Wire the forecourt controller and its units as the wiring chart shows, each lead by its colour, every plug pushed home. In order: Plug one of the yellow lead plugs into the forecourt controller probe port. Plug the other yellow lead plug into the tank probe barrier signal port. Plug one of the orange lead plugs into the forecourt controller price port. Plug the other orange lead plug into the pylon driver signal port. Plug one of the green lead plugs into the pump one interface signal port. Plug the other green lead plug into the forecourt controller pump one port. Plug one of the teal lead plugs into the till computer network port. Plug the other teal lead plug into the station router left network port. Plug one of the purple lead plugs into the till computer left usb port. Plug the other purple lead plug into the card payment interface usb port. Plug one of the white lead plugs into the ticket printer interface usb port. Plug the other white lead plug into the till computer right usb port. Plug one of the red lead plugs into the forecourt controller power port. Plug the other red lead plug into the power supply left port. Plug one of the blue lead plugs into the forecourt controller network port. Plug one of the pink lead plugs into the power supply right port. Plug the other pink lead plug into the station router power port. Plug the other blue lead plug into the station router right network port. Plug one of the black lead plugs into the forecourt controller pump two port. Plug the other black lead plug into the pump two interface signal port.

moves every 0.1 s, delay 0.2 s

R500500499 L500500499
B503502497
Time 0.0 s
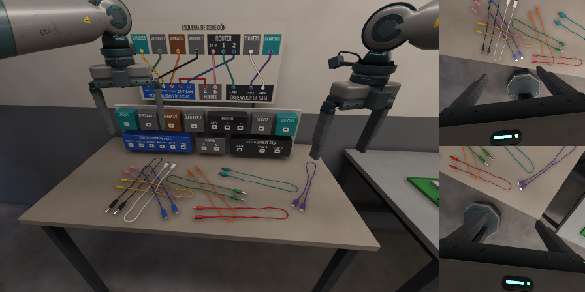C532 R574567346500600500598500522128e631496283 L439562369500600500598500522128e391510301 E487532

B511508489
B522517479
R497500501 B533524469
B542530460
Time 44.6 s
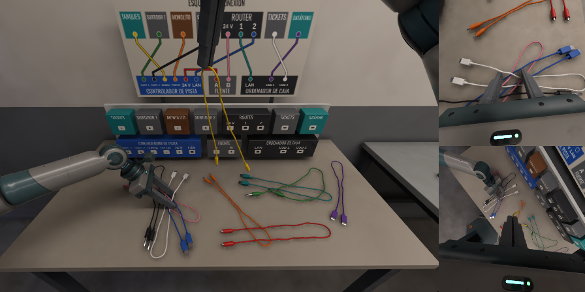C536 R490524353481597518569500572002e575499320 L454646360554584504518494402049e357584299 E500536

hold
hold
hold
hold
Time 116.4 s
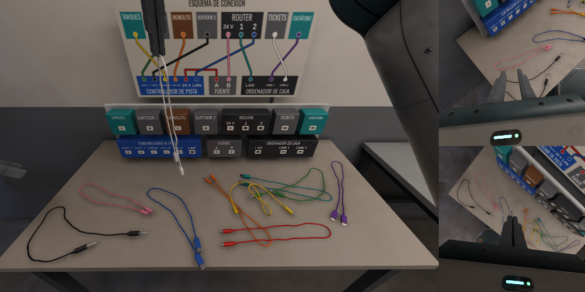C536 R465519359486597522585500553002e545491315 L361591343533582547582500443029e330558229 E500536

hold
hold
hold
hold
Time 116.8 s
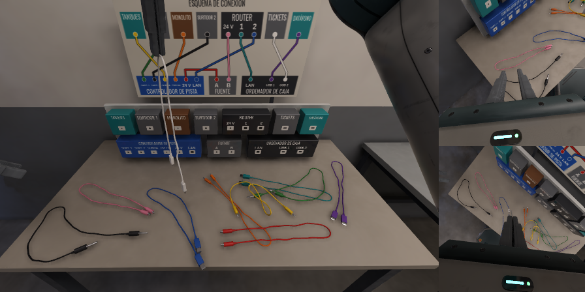C536 R465519359486597522585500553002e545491315 L361591343533582547582500443029e330558229 E500536

hold
hold
hold
hold
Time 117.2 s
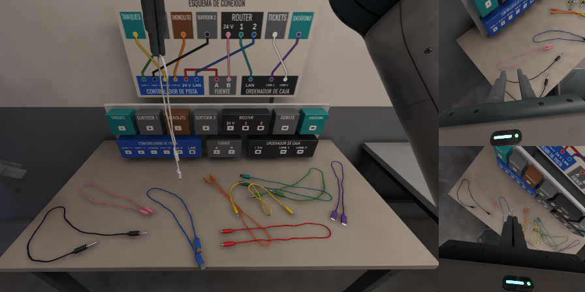C536 R465519359486597522585500553002e545491315 L361591343533582547582500443029e330558229 E500536

hold
hold
hold
hold
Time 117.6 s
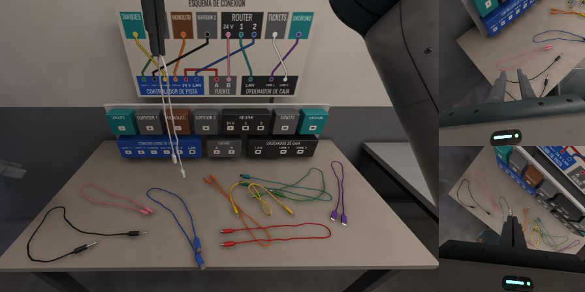C536 R465519359486597522585500553002e545491315 L361591343533582547582500443029e330558229 E500536

hold
hold
hold
hold
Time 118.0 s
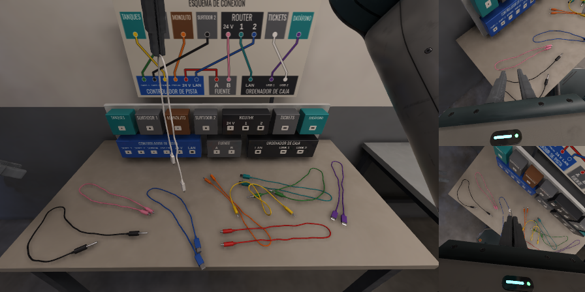C536 R465519359486597522585500553002e545491315 L361591343533582547582500443029e330558229 E500536

hold
hold
hold
hold
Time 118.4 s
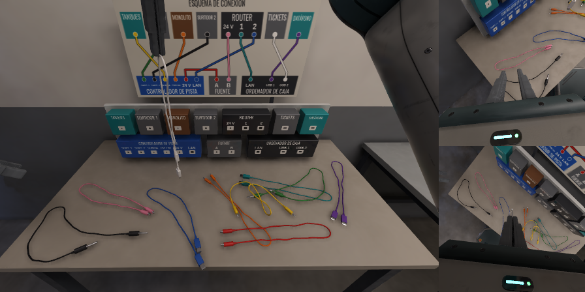C536 R465519359486597522585500553002e545491315 L361591343533582547582500443029e330558229 E500536

hold
hold
hold
hold
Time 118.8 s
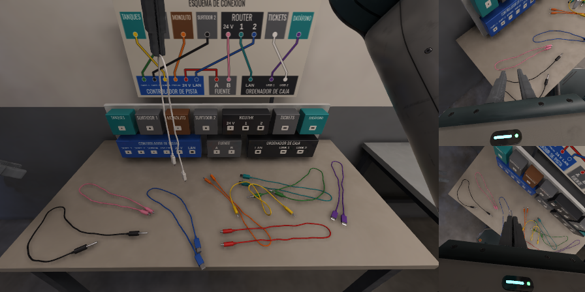C536 R465519359486597522585500553002e545491315 L361591343533582547582500443029e330558229 E500536

hold
hold
hold
hold
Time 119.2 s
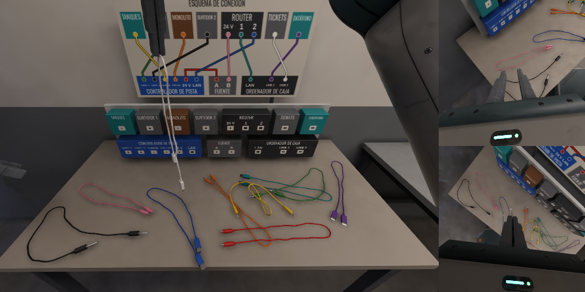C536 R465519359486597522585500553002e545491315 L361591343533582547582500443029e330558229 E500536

hold
hold
hold
hold
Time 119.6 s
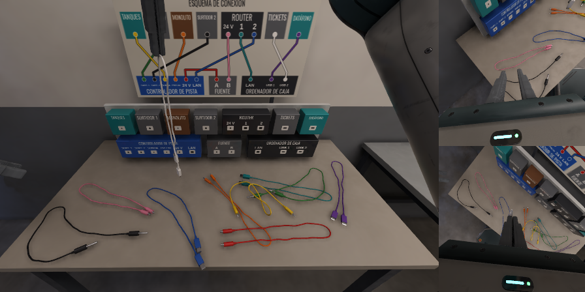C536 R465519359486597522585500553002e545491315 L361591343533582547582500443029e330558229 E500536

hold
hold
hold
hold
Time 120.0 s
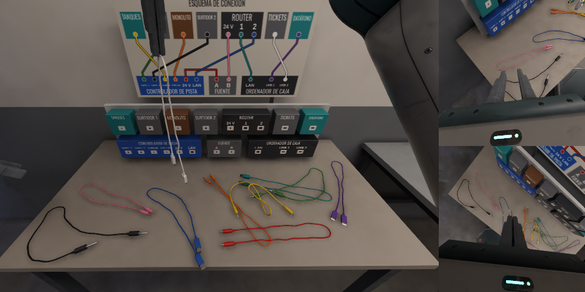C536 R465519359486597522585500553002e545491315 L361591343533582547582500443029e330558229 E500536

hold
hold
hold
hold
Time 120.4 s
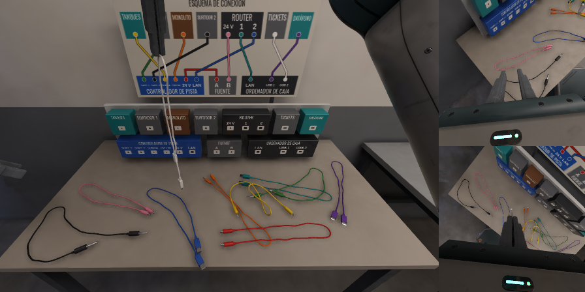C536 R465519359486597522585500553002e545491315 L361591343533582547582500443029e330558229 E500536

hold
hold
hold
hold
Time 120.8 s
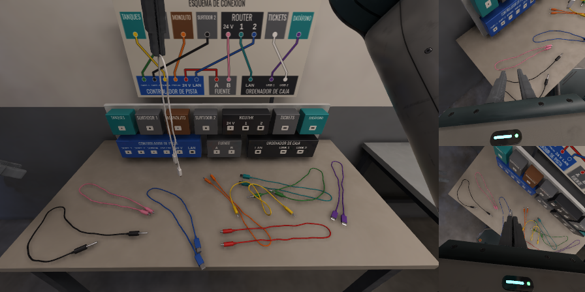C536 R465519359486597522585500553002e545491315 L361591343533582547582500443029e330558229 E500536

hold
hold
hold
hold
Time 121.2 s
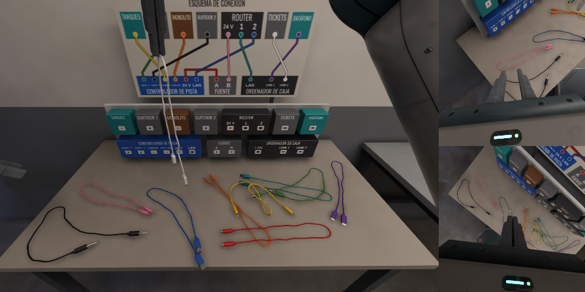C536 R465519359486597522585500553002e545491315 L361591343533582547582500443029e330558229 E500536

hold
hold
hold
hold
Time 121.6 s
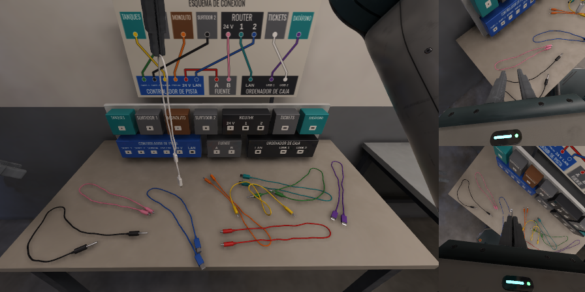C536 R465519359486597522585500553002e545491315 L361591343533582547582500443029e330558229 E500536

hold
hold
hold
hold
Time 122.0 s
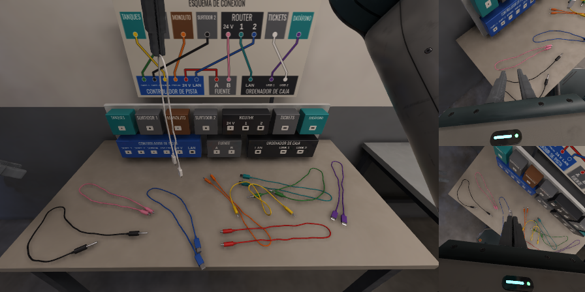C536 R465519359486597522585500553002e545491315 L361591343533582547582500443029e330558229 E500536

hold
hold
hold
hold
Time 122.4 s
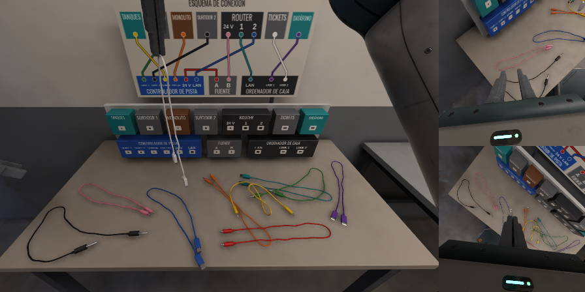C536 R465519359486597522585500553002e545491315 L361591343533582547582500443029e330558229 E500536

hold
hold
hold
hold
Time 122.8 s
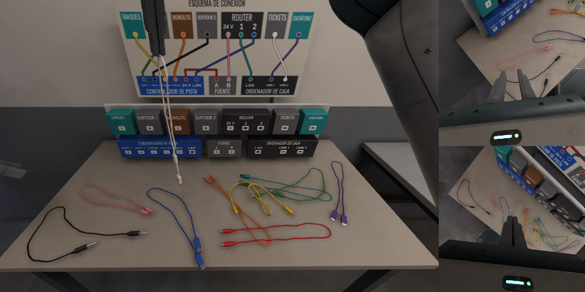C536 R465519359486597522585500553002e545491315 L361591343533582547582500443029e330558229 E500536

hold
hold
hold
hold
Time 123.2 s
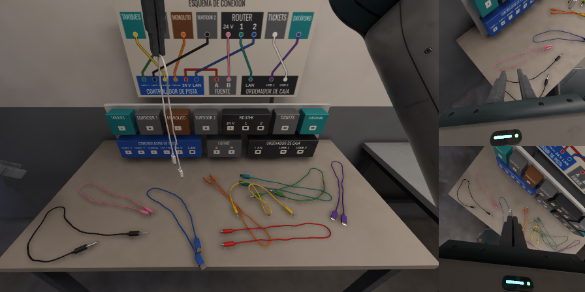C536 R465519359486597522585500553002e545491315 L361591343533582547582500443029e330558229 E500536

hold
hold
hold
hold
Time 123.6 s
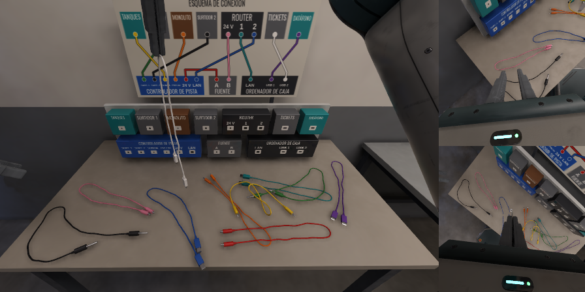C536 R465519359486597522585500553002e545491315 L361591343533582547582500443029e330558229 E500536

hold
hold
hold
hold
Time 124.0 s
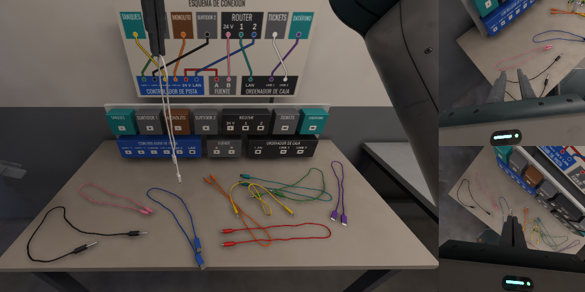C536 R465519359486597522585500553002e545491315 L361591343533582547582500443029e330558229 E500536

hold
hold
hold
hold
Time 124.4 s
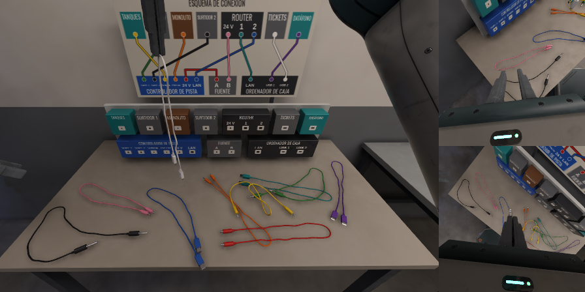C536 R465519359486597522585500553002e545491315 L361591343533582547582500443029e330558229 E500536

hold
hold
hold
hold
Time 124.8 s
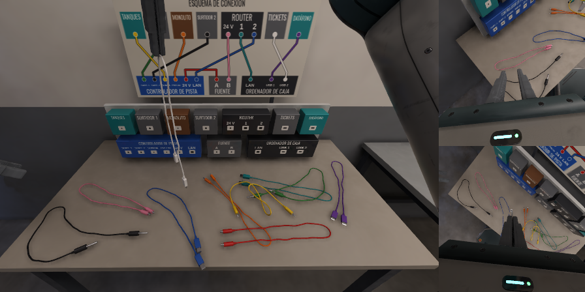C536 R465519359486597522585500553002e545491315 L361591343533582547582500443029e330558229 E500536

hold
hold
hold
hold
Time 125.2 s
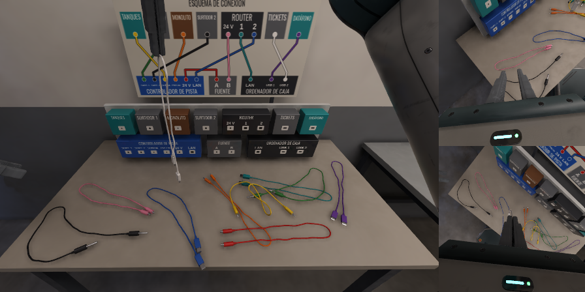C536 R465519359486597522585500553002e545491315 L361591343533582547582500443029e330558229 E500536

hold
hold
hold
hold
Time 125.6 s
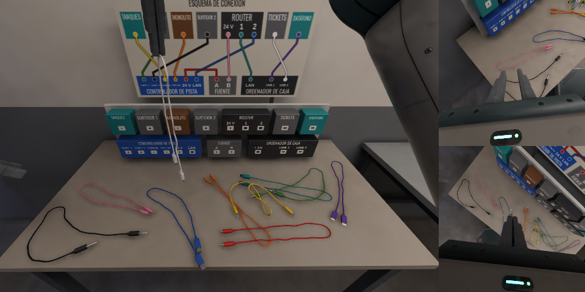C536 R465519359486597522585500553002e545491315 L361591343533582547582500443029e330558229 E500536

hold
hold
hold
hold
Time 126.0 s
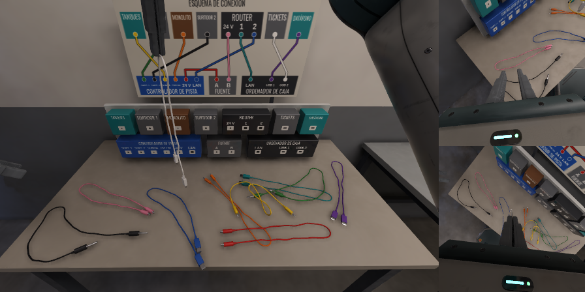C536 R465519359486597522585500553002e545491315 L361591343533582547582500443029e330558229 E500536

hold
hold
hold
hold
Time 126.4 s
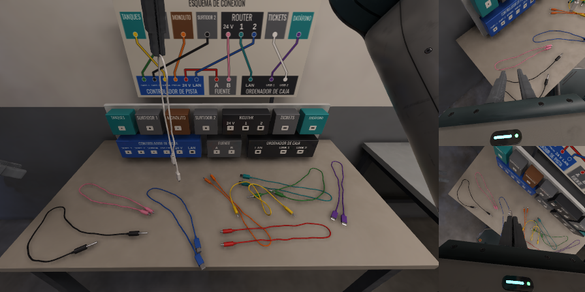C536 R465519359486597522585500553002e545491315 L361591343533582547582500443029e330558229 E500536

hold
hold
hold
hold
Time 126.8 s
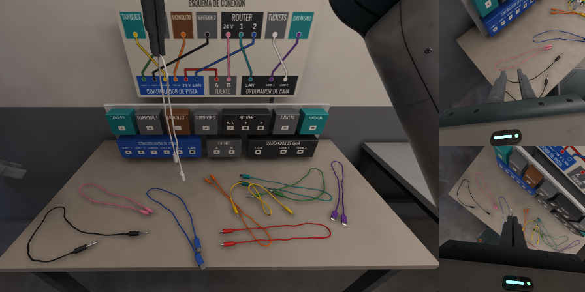C536 R465519359486597522585500553002e545491315 L361591343533582547582500443029e330558229 E500536

hold
hold
hold
hold
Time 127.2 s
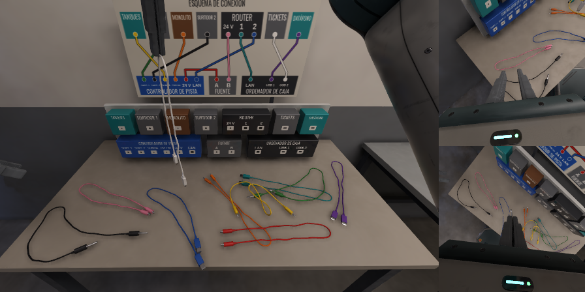C536 R465519359486597522585500553002e545491315 L361591343533582547582500443029e330558229 E500536

hold
hold
hold
hold
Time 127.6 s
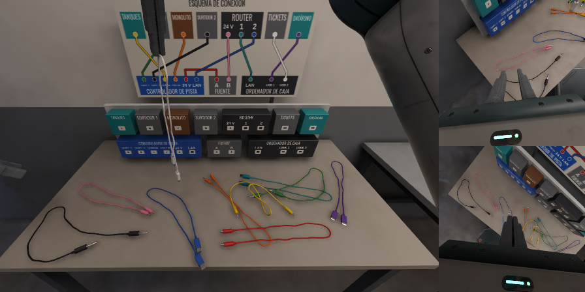C536 R465519359486597522585500553002e545491315 L361591343533582547582500443029e330558229 E500536

hold
hold
hold
hold
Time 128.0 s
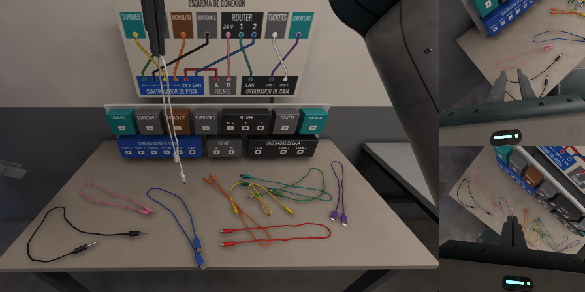C536 R465519359486597522585500553002e545491315 L361591343533582547582500443029e330558229 E500536

hold
hold
hold
hold
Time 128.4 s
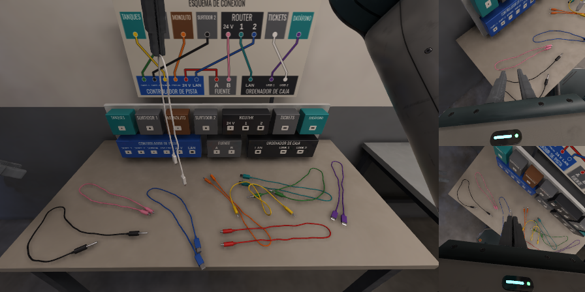C536 R465519359486597522585500553002e545491315 L361591343533582547582500443029e330558229 E500536

hold
hold
hold
hold
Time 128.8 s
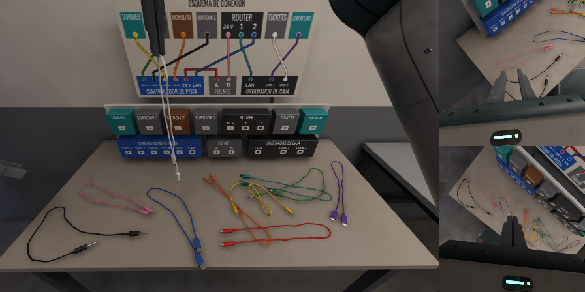C536 R465519359486597522585500553002e545491315 L361591343533582547582500443029e330558229 E500536

hold
hold
hold
hold
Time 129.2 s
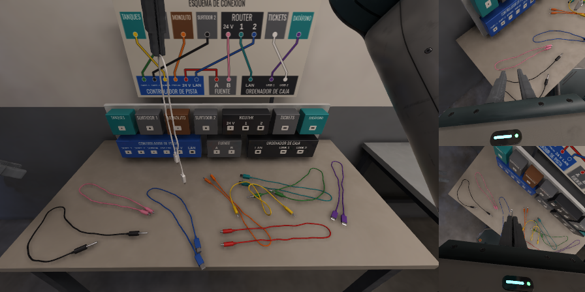C536 R465519359486597522585500553002e545491315 L361591343533582547582500443029e330558229 E500536

hold
hold
hold
hold
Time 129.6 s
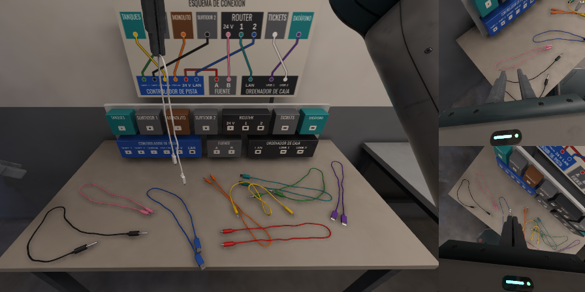C536 R465519359486597522585500553002e545491315 L361591343533582547582500443029e330558229 E500536

hold
hold
hold
hold
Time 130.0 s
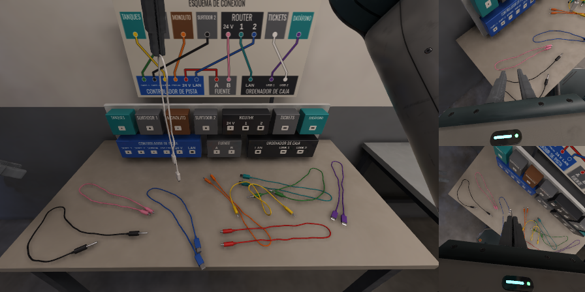C536 R465519359486597522585500553002e545491315 L361591343533582547582500443029e330558229 E500536

hold
hold
hold
hold
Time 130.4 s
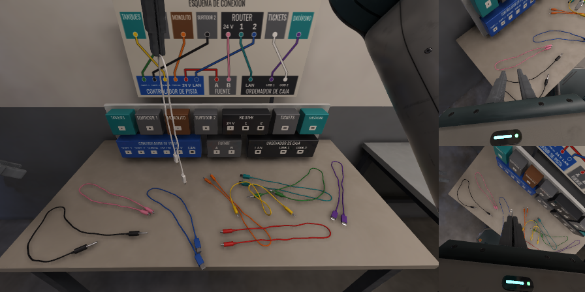C536 R465519359486597522585500553002e545491315 L361591343533582547582500443029e330558229 E500536

hold
hold
hold
hold
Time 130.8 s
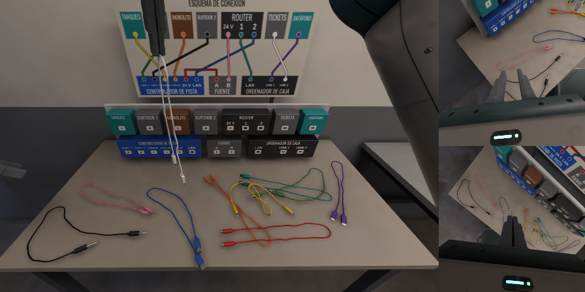C536 R465519359486597522585500553002e545491315 L361591343533582547582500443029e330558229 E500536

hold
hold
hold
hold
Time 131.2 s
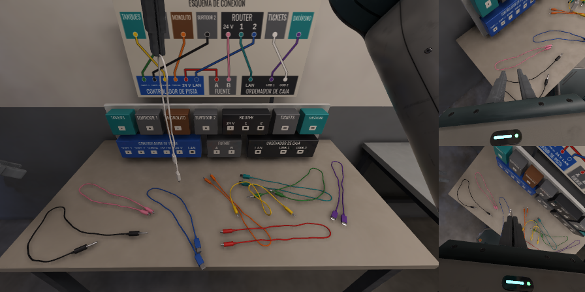C536 R465519359486597522585500553002e545491315 L361591343533582547582500443029e330558229 E500536

hold
hold
hold
hold
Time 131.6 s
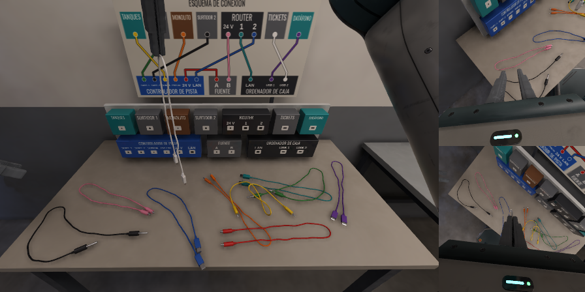C536 R465519359486597522585500553002e545491315 L361591343533582547582500443029e330558229 E500536

hold
hold
hold
hold
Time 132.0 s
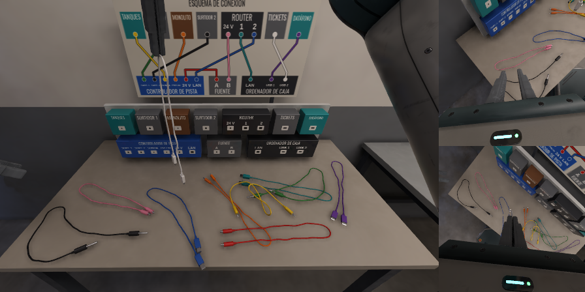C536 R465519359486597522585500553002e545491315 L361591343533582547582500443029e330558229 E500536

hold
hold
hold
hold
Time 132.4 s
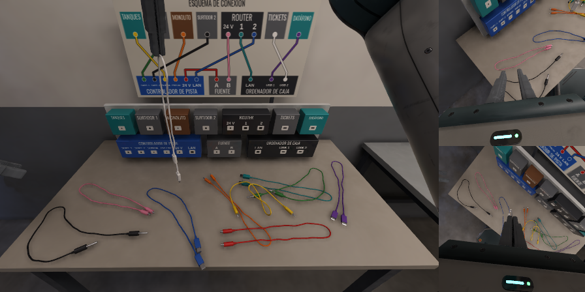C536 R465519359486597522585500553002e545491315 L361591343533582547582500443029e330558229 E500536

hold
hold
hold
hold
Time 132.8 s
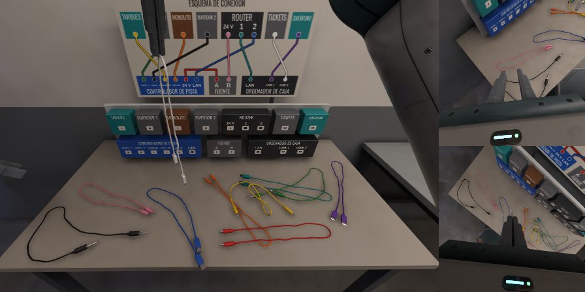C536 R465519359486597522585500553002e545491315 L361591343533582547582500443029e330558229 E500536

hold
hold
hold
hold
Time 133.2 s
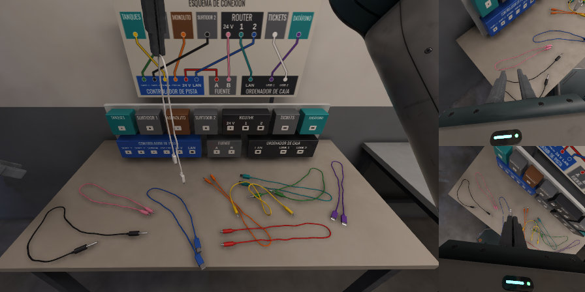C536 R465519359486597522585500553002e545491315 L361591343533582547582500443029e330558229 E500536

hold
hold
hold
hold
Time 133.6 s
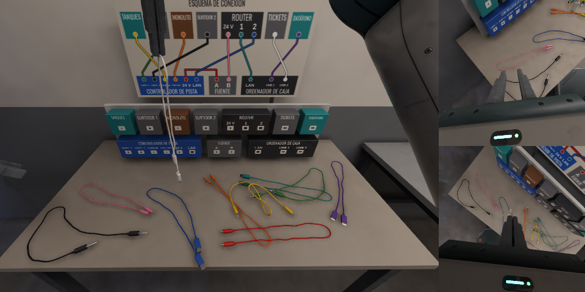C536 R465519359486597522585500553002e545491315 L361591343533582547582500443029e330558229 E500536

hold
hold
hold
hold
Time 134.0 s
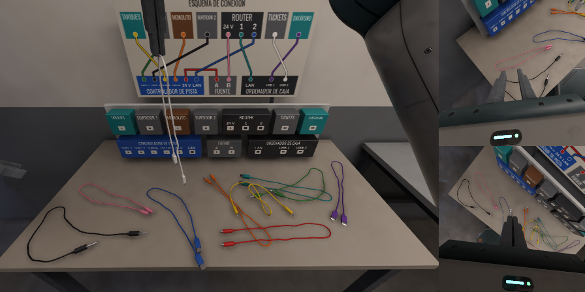C536 R465519359486597522585500553002e545491315 L361591343533582547582500443029e330558229 E500536

hold
hold
hold
hold
